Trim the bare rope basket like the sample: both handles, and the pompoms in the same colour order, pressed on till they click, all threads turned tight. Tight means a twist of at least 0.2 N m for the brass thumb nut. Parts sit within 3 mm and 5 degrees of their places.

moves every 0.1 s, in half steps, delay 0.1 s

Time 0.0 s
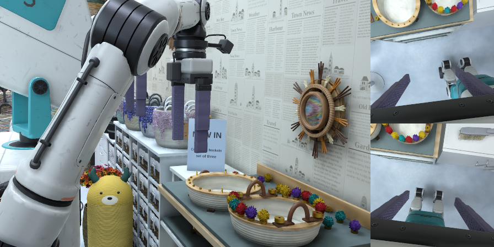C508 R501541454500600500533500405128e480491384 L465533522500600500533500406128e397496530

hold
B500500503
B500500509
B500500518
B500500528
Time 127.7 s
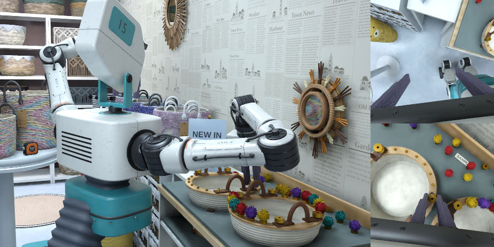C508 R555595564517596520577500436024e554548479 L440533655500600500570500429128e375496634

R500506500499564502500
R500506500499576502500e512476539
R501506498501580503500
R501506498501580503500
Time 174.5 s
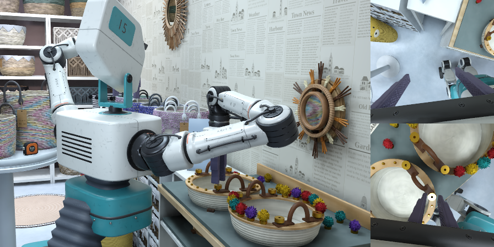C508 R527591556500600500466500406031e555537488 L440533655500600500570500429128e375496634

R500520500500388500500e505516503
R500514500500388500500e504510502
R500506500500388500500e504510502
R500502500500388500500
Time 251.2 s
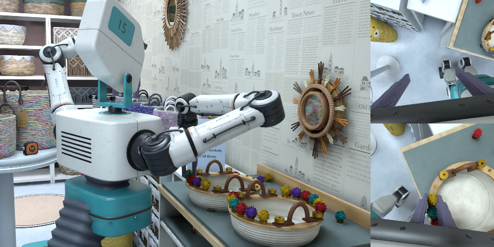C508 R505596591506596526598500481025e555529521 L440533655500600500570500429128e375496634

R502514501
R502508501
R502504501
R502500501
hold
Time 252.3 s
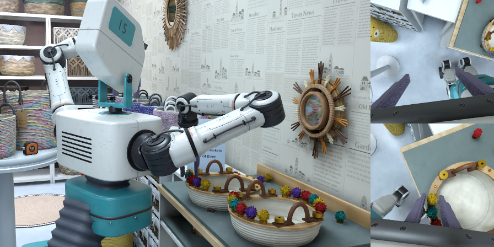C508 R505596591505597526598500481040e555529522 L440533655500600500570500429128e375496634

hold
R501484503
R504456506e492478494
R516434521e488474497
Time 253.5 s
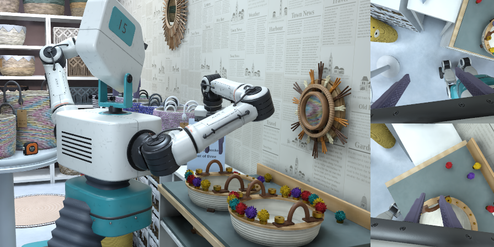C508 R532583625507597523595500468040e550528539 L440533655500600500570500429128e375496634

R570544585504512497500e486530560
R567550582504510497500e482534565
R565556581501508498500e474540567
R558554568501508498500
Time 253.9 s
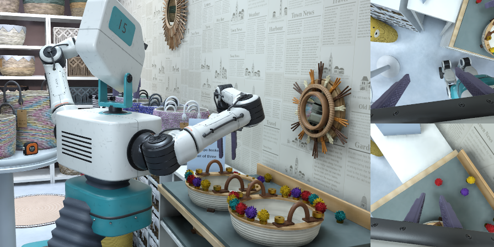C508 R547593643509597523592500461040e545535553 L440533655500600500570500429128e375496634

R541548549
R523534529504502497500
R509516513
hold
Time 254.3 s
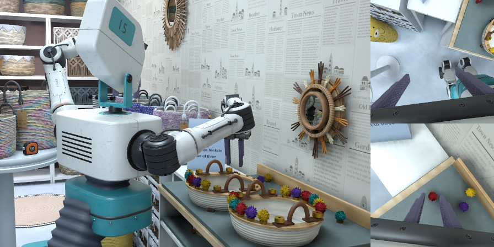C508 R553600650510597523591500459040e542540560 L440533655500600500570500429128e375496634

hold
hold
R501516498
R503532499
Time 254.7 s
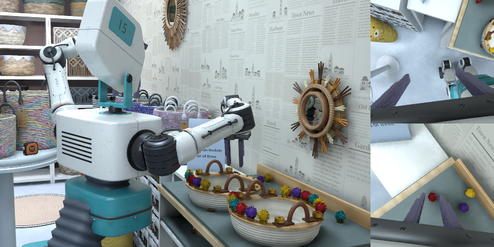C508 R552601651511597524591500459040e542541559 L440533655500600500570500429128e375496634

R503540499
R501538498
R499532497
R500526500
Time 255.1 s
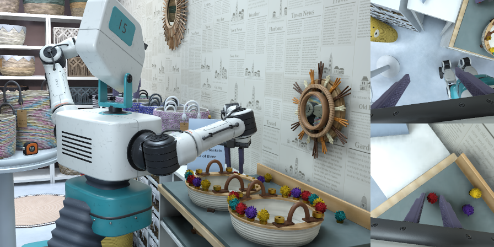C508 R553610650511597524591500459040e544545559 L440533655500600500570500429128e375496634

R499518502
R500510500
R500504500
hold
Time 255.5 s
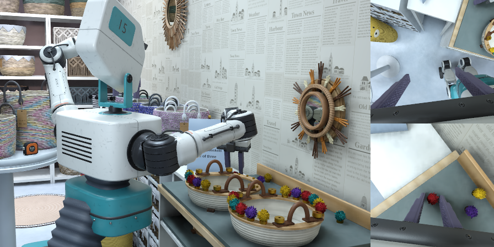C508 R553612650511597524591500459040e544546559 L440533655500600500570500429128e375496634

hold
hold
R500500500500500500460
hold
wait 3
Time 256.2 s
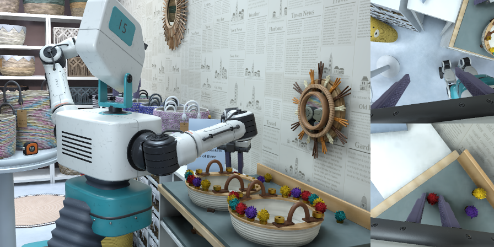C508 R553613650511597524591500459025e544546559 L440533655500600500570500429128e375496634

hold
R496482498
R493452492
R480428477500502500500
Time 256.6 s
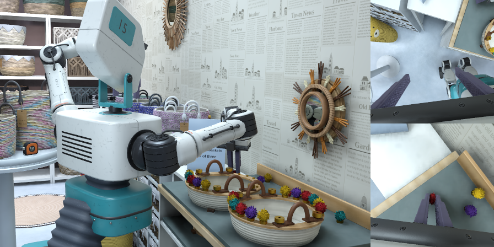C508 R552608650511597524591500459015e544544558 L440533656500600500570500429128e375496634

R462416459
R449418441
R439428430499502502500
R431442422497504501500e509448444
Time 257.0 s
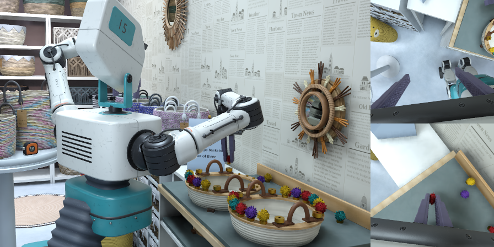C508 R541590638511596524591500458015e548533548 L440533655500600500570500429128e375496634

R426452419497504501500
R423462416
R422470413498504504500
R421480410
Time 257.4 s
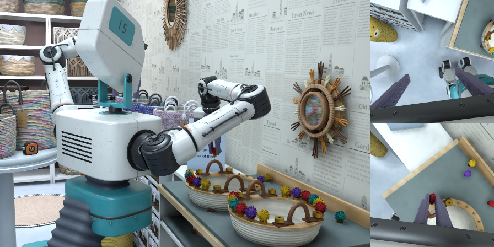C508 R525581619512596524589500455015e549524536 L440533655500600500570500429128e375496634

R420490409497502501500e498474459
R428508420497502501500e498478468
R442532436
R462546459
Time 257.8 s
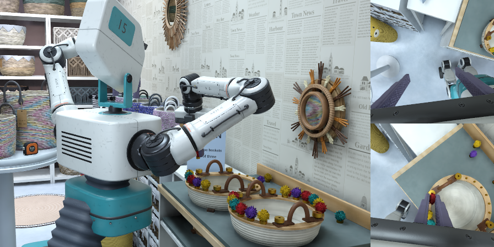C508 R510583602513596524589500454015e549520528 L440533655500600500570500429128e375496634

R482548482
R495536496
hold
R500502500500502500500
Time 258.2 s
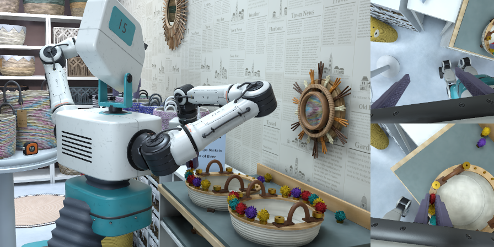C508 R508590599512597523589500454015e551523529 L440533656500600500570500429128e375496634

hold
R500500500
R500508500
R501520503
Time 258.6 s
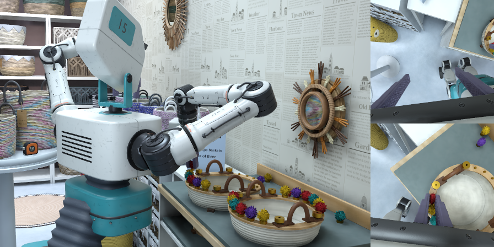C508 R508591599512597523588500453015e551523529 L440533655500600500570500429128e375496634

R501524503
R502522501
R500518500
R500518500500502500500
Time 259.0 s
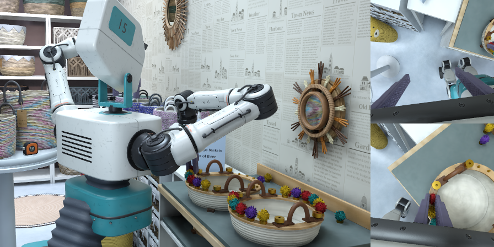C508 R508595600512596523588500453016e551525530 L440533655500600500570500429128e375496634

R500522500
R500528500e500504504
R500530500
hold
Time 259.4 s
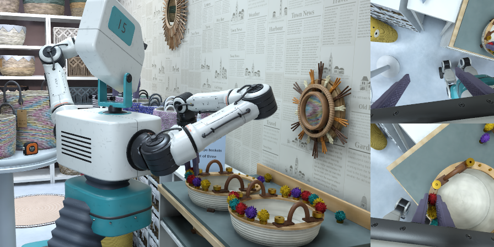C508 R508596600513596524588500452022e551524530 L440533655500600500570500429128e375496634

R502518501
R502512501
R502506501
R502502501
R502500501
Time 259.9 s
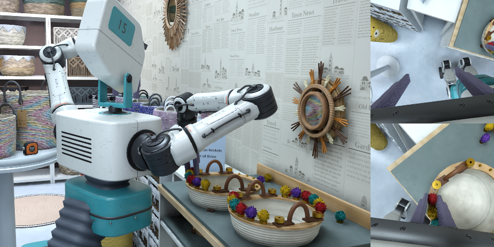C508 R508596600512596523588501452024e551525530 L440533655500600500570500429128e375496634

hold
hold
R500500500498500499515
hold
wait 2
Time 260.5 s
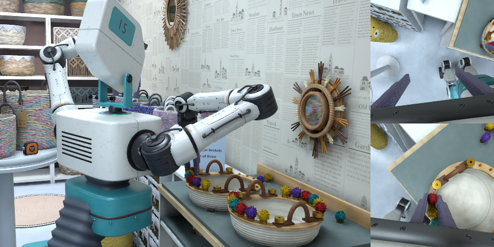C508 R508596600512597523588500452033e551525530 L440533655500600500570500429128e375496634

hold
hold
R503480499
R507448499
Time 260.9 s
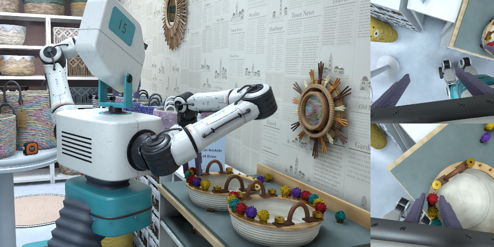C508 R508596600512597522588500452040e551524530 L440533655500600500570500429128e375496634

R529424492
R558414482500504500500
R587428473500508500500e510496429
R608456466500510500500e515514425
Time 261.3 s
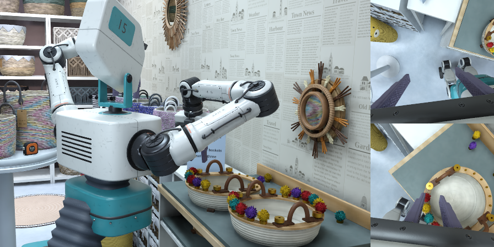C508 R517579597512597523587500451040e552522518 L440533655500600500570500429128e375496634

R619486462501512498500e518532427
R622506460501514498500e516538432
R622518460498514499500e514540440
R621528461498514499500e510540447
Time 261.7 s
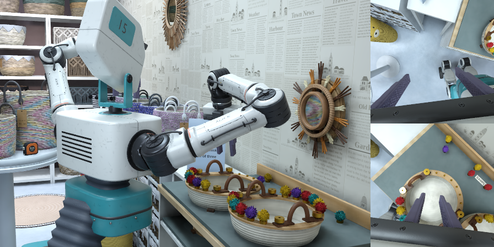C508 R543576589514597522582501443040e556530503 L440533655500600500570500429128e375496634

R620536463499514497500e506538452
R618542464499514497500e504536460
R615544465501514498500e503534466
R615548465501512498500
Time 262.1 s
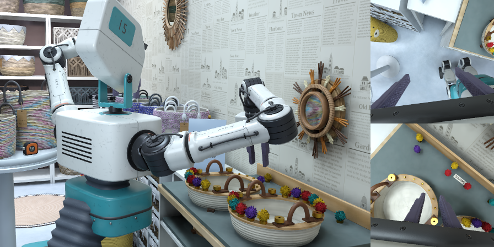C508 R570584580516597520576501435040e557538493 L440533655500600500570500429128e375496634

R613552464499512497500
R612554466499512497500
R599548471501508498500
R576538477501506498500
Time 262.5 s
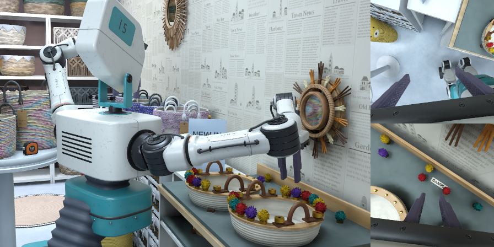C508 R595596572518597518570500428040e558545491 L440533655500600500570500429128e375496634

R546524487
R520510496
hold
hold
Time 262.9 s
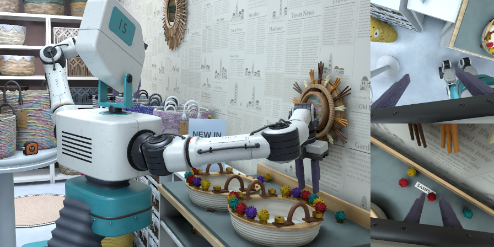C508 R603600570518597518568500427040e558546491 L440533655500600500570500429128e375496634

hold
R499516502
R497532501
R498538499
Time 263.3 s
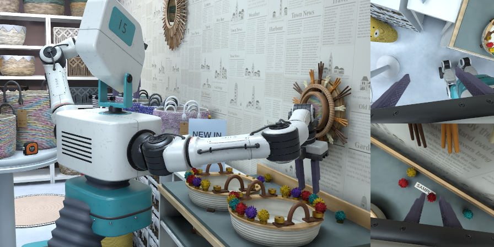C508 R603603570519597518568500427040e558547490 L440533655500600500570500429128e375496634

R500536500e498502495
R500532500e499500497
R499524502e501508498
R500518500
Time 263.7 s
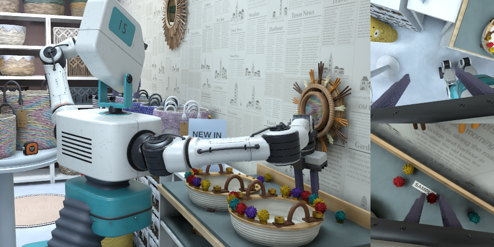C508 R603610570519597518568500427040e558549490 L440533655500600500570500429128e375496634

R500512500
hold
hold
hold
